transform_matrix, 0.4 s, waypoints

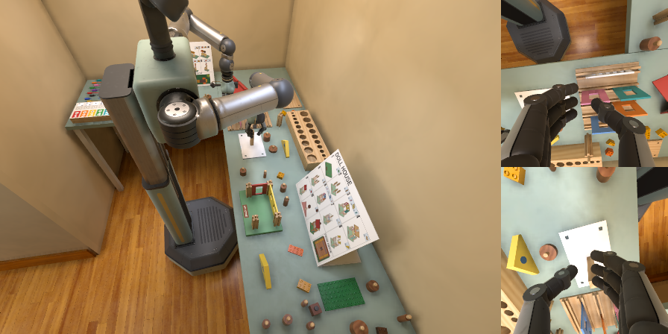R 404 136 147, -1 0 -100, -97 25 1, 20, tips 0 -20 145, 23 18 146, 0 18 146, -23 18 146. L 305 367 195, 1 0 -100, 27 96 0, 20, tips 0 19 145, 23 -18 147, 0 -18 147, -23 -18 147. Base. Camera 133 -786 1035, 17 61 -78, 97 -24 2
right matrix: -0.255 -0.967 -0.005 0.404 -0.967 0.255 0.003 0.136 -0.001 0.006 -1.000 0.147; gripper: 0.020; thumb: 0.000 -0.020 0.145; index: 0.023 0.018 0.146; middle: 0.000 0.018 0.146; ring: -0.023 0.018 0.146
left matrix: -0.962 0.272 0.009 0.305 0.272 0.962 0.002 0.367 -0.008 0.004 -1.000 0.195; gripper: 0.020; thumb: 0.000 0.019 0.145; index: 0.023 -0.018 0.147; middle: 0.000 -0.018 0.147; ring: -0.023 -0.018 0.147
base: 0.000 0.000 0.000

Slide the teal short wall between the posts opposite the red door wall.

right matrix: -0.259 -0.966 -0.008 0.404 -0.966 0.259 -0.004 0.136 0.006 0.007 -1.000 0.147; thumb: 0.000 -0.020 0.144; middle: 0.000 0.018 0.147
left matrix: -0.962 0.274 0.009 0.306 0.274 0.962 0.004 0.367 -0.008 0.006 -1.000 0.194; index: 0.023 -0.018 0.146; middle: 0.000 -0.019 0.147
base: 0.011 0.106 0.066
